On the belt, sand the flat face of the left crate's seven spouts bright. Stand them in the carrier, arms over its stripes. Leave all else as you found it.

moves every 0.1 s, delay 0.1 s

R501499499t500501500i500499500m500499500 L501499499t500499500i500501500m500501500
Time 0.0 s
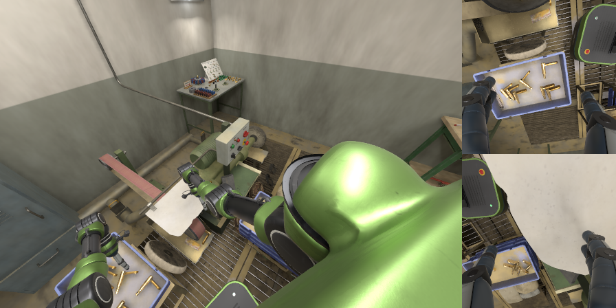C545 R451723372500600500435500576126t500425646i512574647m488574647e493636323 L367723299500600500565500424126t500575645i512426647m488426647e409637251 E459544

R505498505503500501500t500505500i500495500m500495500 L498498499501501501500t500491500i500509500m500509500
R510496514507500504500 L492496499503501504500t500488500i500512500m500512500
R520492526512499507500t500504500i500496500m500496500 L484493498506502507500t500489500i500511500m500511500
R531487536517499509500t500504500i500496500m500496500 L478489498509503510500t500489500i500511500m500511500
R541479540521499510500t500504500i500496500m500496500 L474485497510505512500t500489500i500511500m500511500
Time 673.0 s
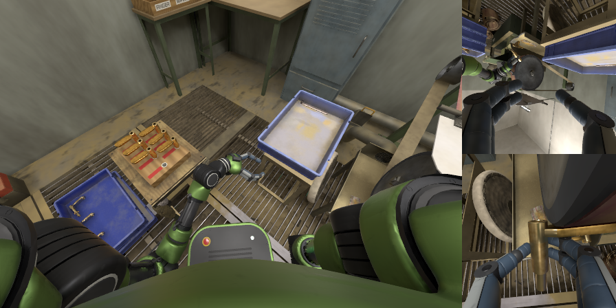C558 R659690285540581544575499433020t500481644i512519646m488518646e565655249 L531647325594535502497503600051t500535646i512466646m488466647e442655234 E496558

hold
hold
hold
Rt500527488i500470484
hold
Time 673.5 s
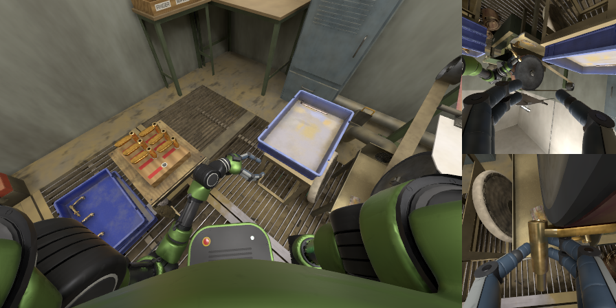C558 R659690285540581544575499434020t500481644i512519646m488518646e565655249 L531647325594535502497503600051t500535646i512466646m488466647e442655234 E496558

hold
hold
hold
hold
hold
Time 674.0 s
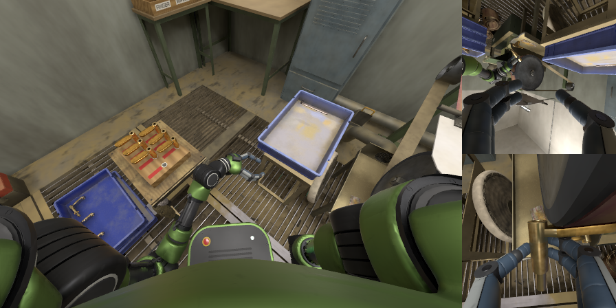C558 R659690285540581544575499434020t500481644i512519646m488518646e565655249 L531647325594535502497503600051t500535646i512466646m488466647e442655234 E496558

hold
hold
hold
hold
hold
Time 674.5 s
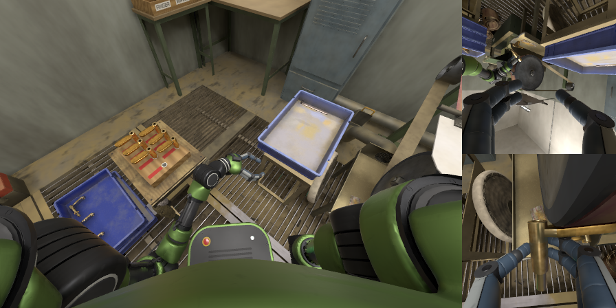C558 R659690285540581544575499434020t500481644i512519646m488518646e565655249 L531647325594535502497503600051t500535646i512466646m488466647e442655234 E496558

hold
hold
hold
hold
hold
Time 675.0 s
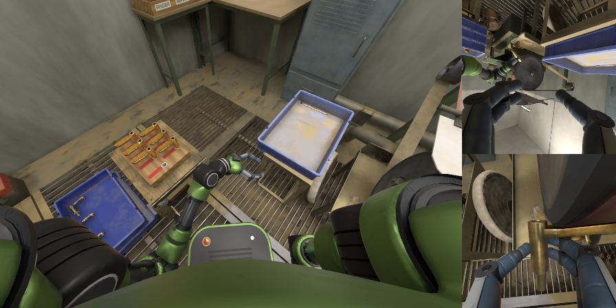C558 R659690285540581544575499434020t500481644i512519646m488518646e565655249 L531647325594535502497503600051t500535646i512466646m488466647e442655234 E496558

hold
hold
hold
hold
hold
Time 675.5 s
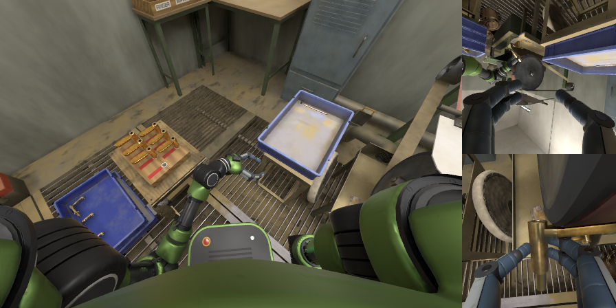C558 R659690285540581544575499434020t500481644i512519646m488518646e565655249 L531647325594535502497503600051t500535646i512466646m488466647e442655234 E496558

hold
hold
hold
hold
hold
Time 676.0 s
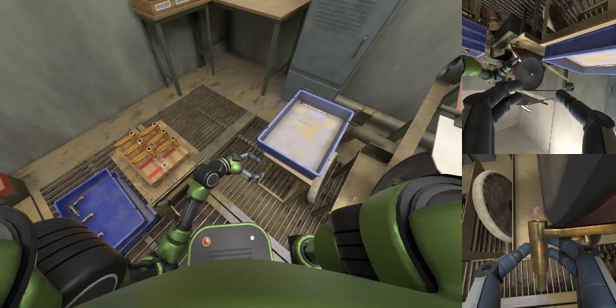C558 R659690285540581544575499434020t500481644i512519646m488518646e565655249 L531647325594535502497503600051t500535646i512466646m488466647e442655234 E496558

hold
hold
hold
hold
hold
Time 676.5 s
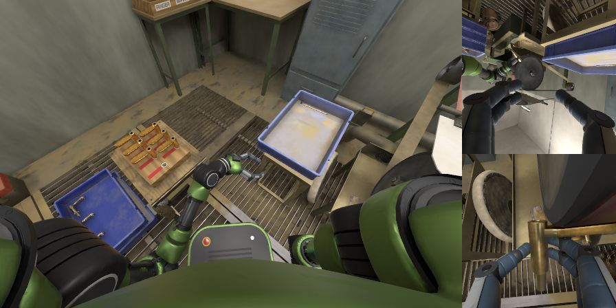C558 R659690285540581544575499434020t500481644i512519646m488518646e565655249 L531647325594535502497503600051t500535646i512466646m488466647e442655234 E496558

hold
hold
hold
hold
hold
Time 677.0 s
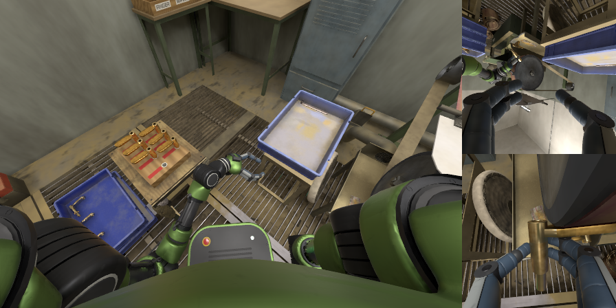C558 R659690285540581544575499434020t500481644i512519646m488518646e565655249 L531647325594535502497503600051t500535646i512466646m488466647e442655234 E496558

hold
hold
hold
hold
hold
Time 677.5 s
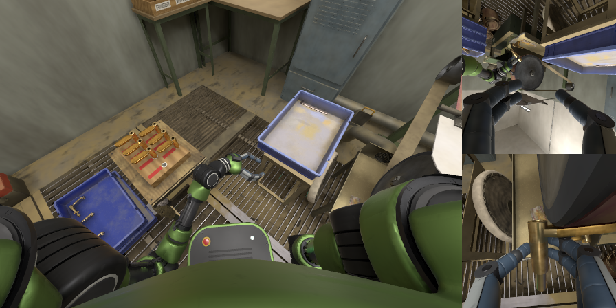C558 R659690285540581544575499434020t500481644i512519646m488518646e565655249 L531647325594535502497503600051t500535646i512466646m488466647e442655234 E496558

hold
hold
hold
hold
hold
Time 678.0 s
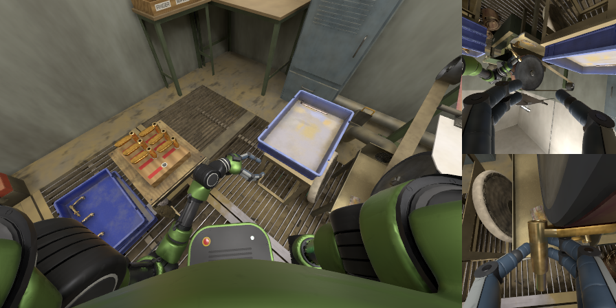C558 R659690285540581544575499434020t500481644i512519646m488518646e565655249 L531647325594535502497503600051t500535646i512466646m488466647e442655234 E496558

hold
hold
hold
hold
hold
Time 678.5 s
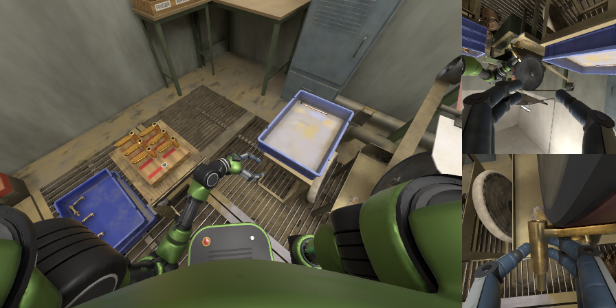C558 R659690285540581544575499434020t500481644i512519646m488518646e565655249 L531647325594535502497503600051t500535646i512466646m488466647e442655234 E496558

hold
hold
hold
hold
hold
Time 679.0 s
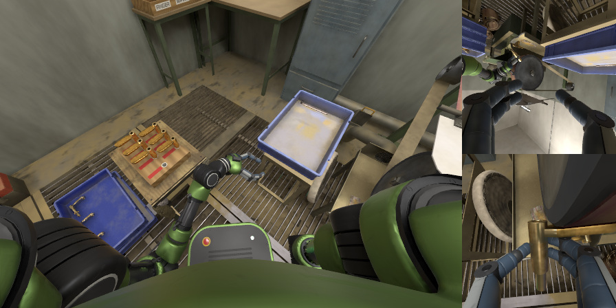C558 R659690285540581544575499434020t500481644i512519646m488518646e565655249 L531647325594535502497503600051t500535646i512466646m488466647e442655234 E496558

hold
hold
Ri500470483m500476490
hold
R500499501
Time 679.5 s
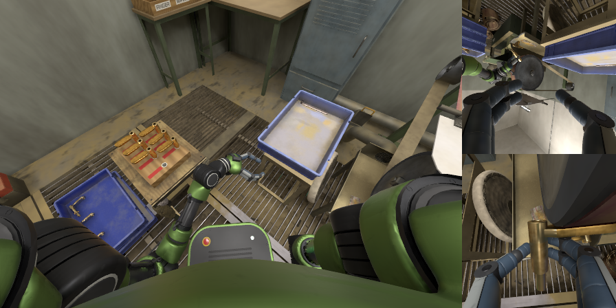C558 R659690285540581544575499434020t500481644i512518646m488518646e565655249 L531647325594535502497503600051t500535646i512466646m488466647e442655234 E496558

R501501502
R502503503
R503504503
R503504503
R503503503
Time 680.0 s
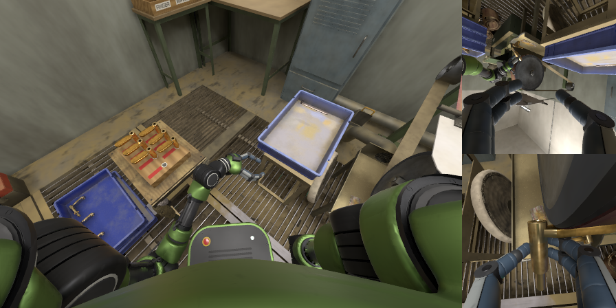C558 R660692286540581544575499433020t500481645i512518646m488517646e565655249 L531647325594535502497503600051t500535646i512466646m488466647e442655234 E496558

R502503503
R503503504
R503504504
R503504504
R503504504
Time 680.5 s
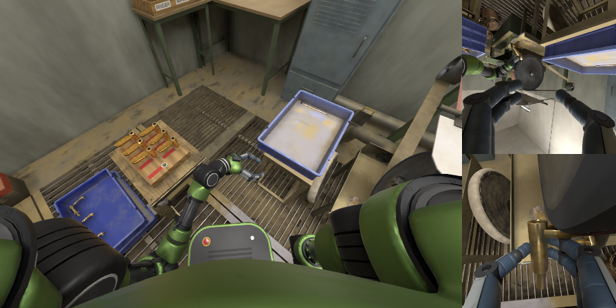C558 R661695287540580544575500433020t500481645i512518646m488517646e566655249 L531647325594535502497503600051t500535646i512466646m488466647e442655234 E496558

R503503503
R502501502
hold
hold
hold
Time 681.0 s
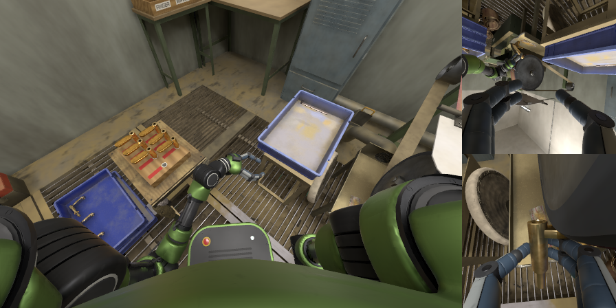C558 R662697288540580544575499433020t500481645i512518646m488518646e567655250 L531647325594535502497503600051t500535646i512466646m488466647e442655234 E496558

hold
hold
hold
hold
hold
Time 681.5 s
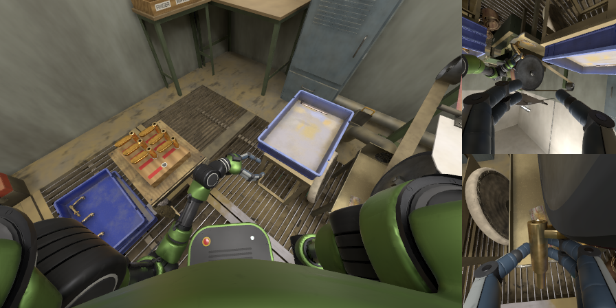C558 R662697288540580544575499433020t500481645i512518646m488518646e567655250 L531647325594535502497503600051t500535646i512466646m488466647e442655234 E496558

hold
hold
hold
R500497500
R500498500
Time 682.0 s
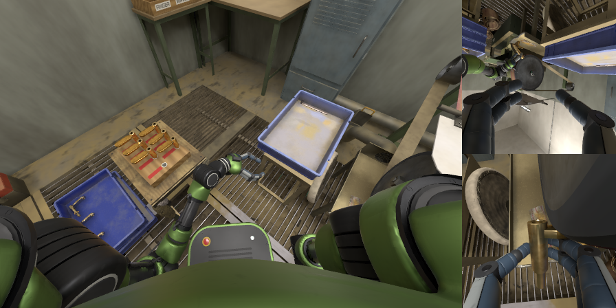C558 R662697288540580544575499433020t500481645i512518646m488518646e567655250 L531647325594535502497503600051t500535646i512466646m488466647e442655234 E496558

R500499501
hold
R500498501500499500500
hold
hold
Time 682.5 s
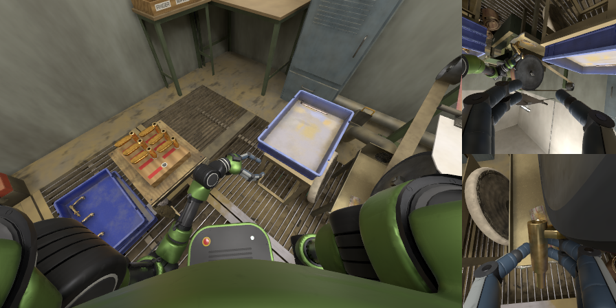C558 R663698289540580544575500434020t500481645i512518646m488518646e567655250 L531647325594535502497503600051t500535646i512466646m488466647e442655234 E496558

hold
hold
hold
hold
hold
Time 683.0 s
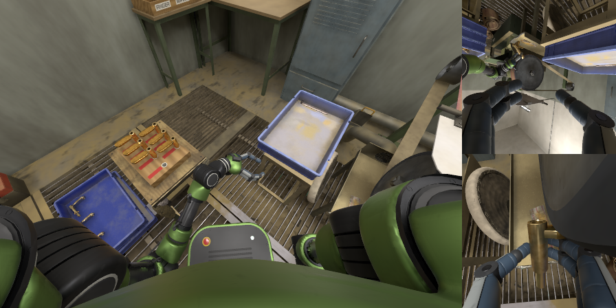C558 R663698289539581545575500434020t500481645i512518646m488518646e568655250 L531647325594535502497503600051t500535646i512466646m488466647e442655234 E496558

hold
hold
hold
hold
hold
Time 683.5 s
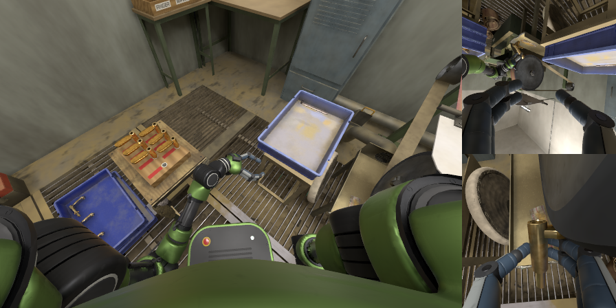C558 R663698289539581545575500434020t500481645i512518646m488518646e568655250 L531647325594535502497503600051t500535646i512466646m488466647e442655234 E496558

hold
hold
hold
hold
hold
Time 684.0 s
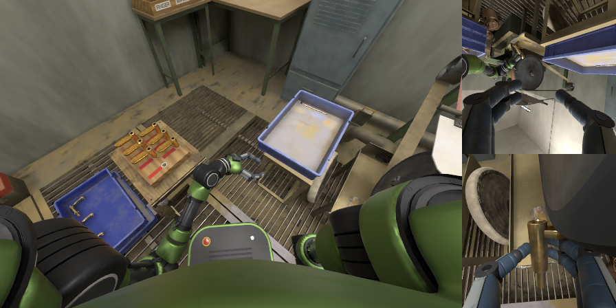C558 R663698289539581545575500434020t500481645i512518646m488518646e568655250 L531647325594535502497503600051t500535646i512466646m488466647e442655234 E496558

hold
Ri500471484m500476488
hold
hold
hold
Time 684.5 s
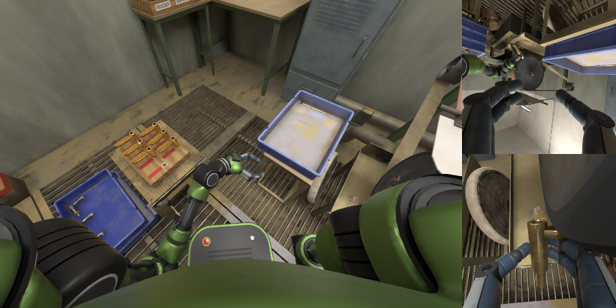C558 R663698289539581545575500434020t500481645i512518646m488517646e568655250 L531647325594535502497503600051t500535646i512466646m488466647e442655234 E496558

hold
hold
hold
hold
hold
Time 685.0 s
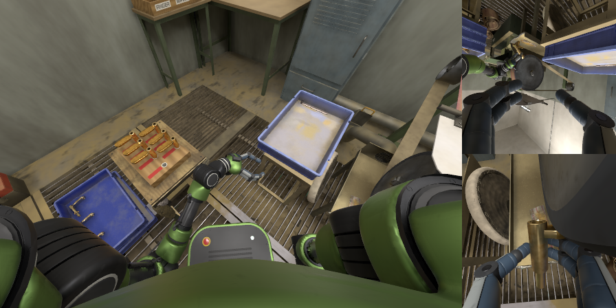C558 R663698289539581545575500434020t500481645i512518646m488517646e568655250 L531647325594535502497503600051t500535646i512466646m488466647e442655234 E496558

hold
hold
hold
hold
hold
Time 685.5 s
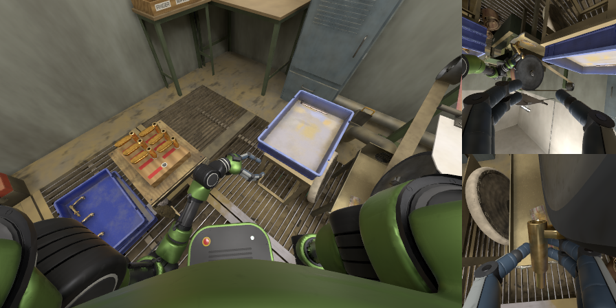C558 R663698289539581545575500434020t500481645i512518646m488517646e568655250 L531647325594535502497503600051t500535646i512466646m488466647e442655234 E496558

hold
hold
hold
hold
hold
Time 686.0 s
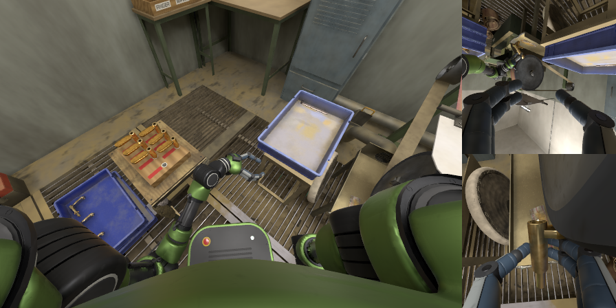C558 R663698289539581545575500434020t500481645i512518646m488517646e568655250 L531647325594535502497503600051t500535646i512466646m488466647e442655234 E496558

hold
hold
hold
hold
hold
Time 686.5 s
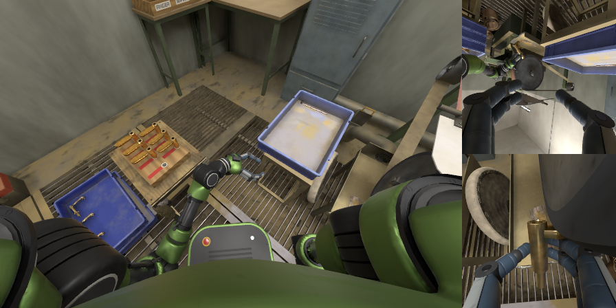C558 R663698289539581545575500434020t500481645i512518646m488517646e568655250 L531647325594535502497503600051t500535646i512466646m488466647e442655234 E496558

hold
hold
hold
hold
hold
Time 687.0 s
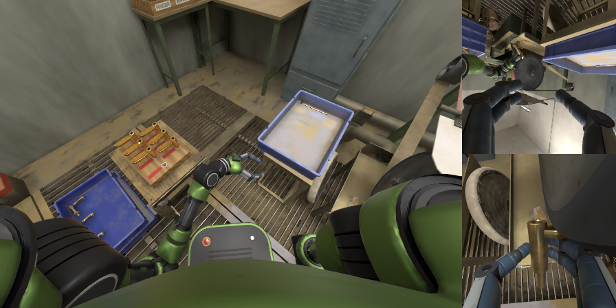C558 R663698289539581545575500434020t500481645i512518646m488517646e568655250 L531647325594535502497503600051t500535646i512466646m488466647e442655234 E496558

hold
hold
hold
hold
hold
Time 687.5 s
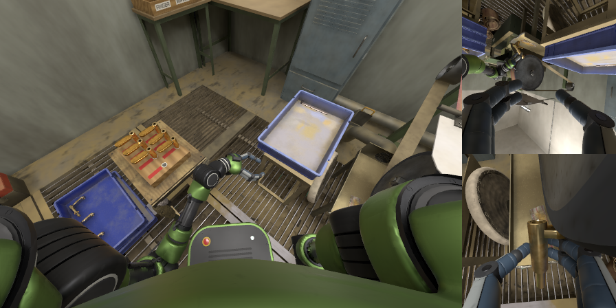C558 R663698289539581545575500434020t500481645i512518646m488517646e568655250 L531647325594535502497503600051t500535646i512466646m488466647e442655234 E496558

hold
hold
hold
hold
hold
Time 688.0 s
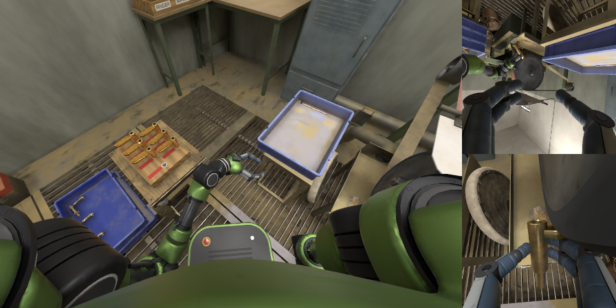C558 R663698289539581545575500434020t500481645i512518646m488517646e568655250 L531647325594535502497503600051t500535646i512466646m488466647e442655234 E496558

hold
hold
hold
hold
hold
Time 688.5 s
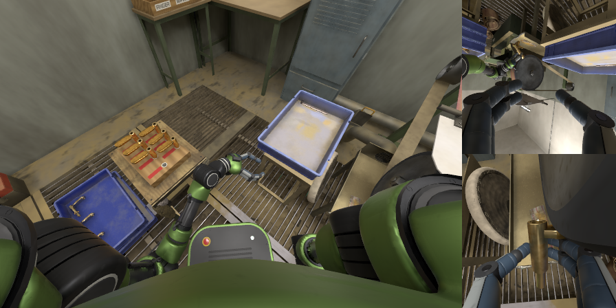C558 R663698289539581545575500434020t500481645i512518646m488517646e568655250 L531647325594535502497503600051t500535646i512466646m488466647e442655234 E496558

hold
hold
hold
hold
hold
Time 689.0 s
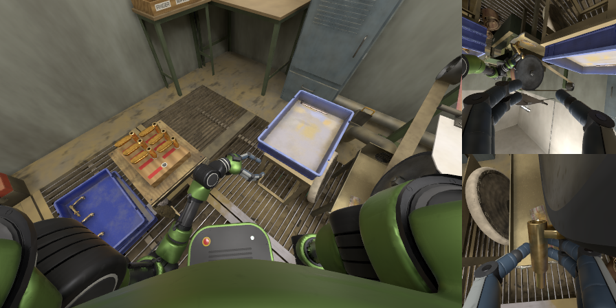C558 R663698289539581545575500434020t500481645i512518646m488517646e568655250 L531647325594535502497503600051t500535646i512466646m488466647e442655234 E496558

hold
hold
hold
hold
hold
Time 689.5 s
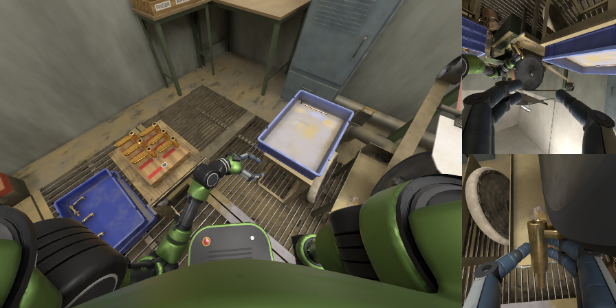C558 R663698289539581545575500434020t500481645i512518646m488517646e568655250 L531647325594535502497503600051t500535646i512466646m488466647e442655234 E496558

hold
hold
hold
hold
hold
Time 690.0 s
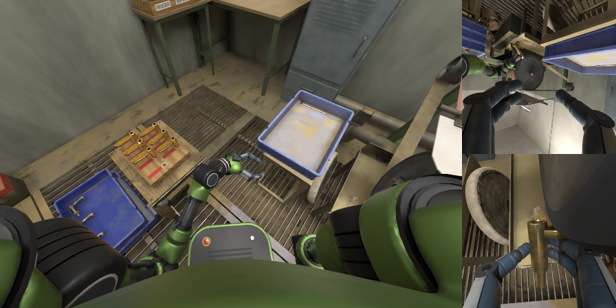C558 R663698289539581545575500434020t500481645i512518646m488517646e568655250 L531647325594535502497503600051t500535646i512466646m488466647e442655234 E496558

hold
hold
R499496499
R497498497
R496500495
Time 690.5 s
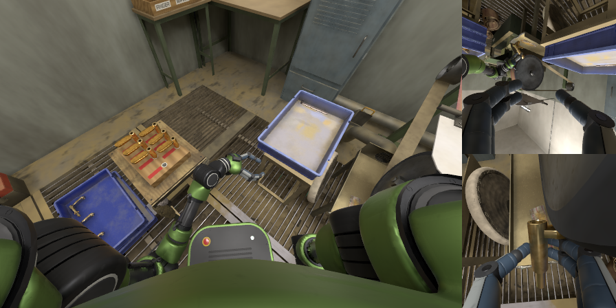C558 R663698289539581545575500434020t500481645i512518646m488517646e568655250 L531647325594535502497503600051t500535646i512466646m488466647e442655234 E496558

hold
hold
hold
Ri500473486m500476488
R498498499
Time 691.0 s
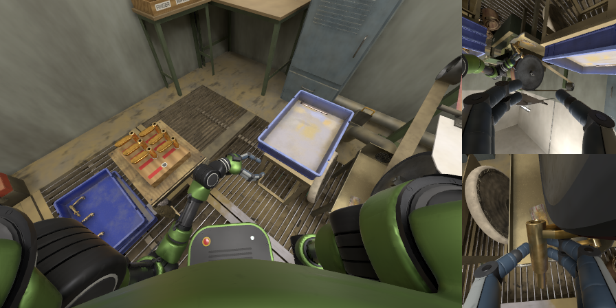C558 R662699288539580545575500434020t500480645i512517645m488517646e567655250 L531647325594535502497503600051t500535646i512466646m488466647e442655234 E496558

hold
hold
R488504496500500499500t500526489i500474487m500477489 L498500501502499502500
R476510496t500523491i500477489m500480491 L497500503504498504500
R459513504t500521492i500478490m500482492 L495500506506497507500
